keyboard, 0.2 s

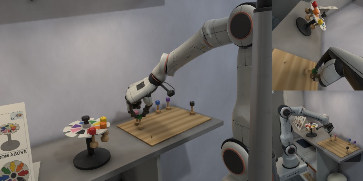R -23 384 1000, -4 89 46, -99 0 -10, 7, tips 21 45 177, 23 85 178, 9 62 99, -14 57 88, -30 56 79. Base. Camera 469, -2 26 97, 100 10 0

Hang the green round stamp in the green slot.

> a11 r17 s7 q4 x7 middle 0 0 -2 ring 0 1 -2 little -1 1 -1
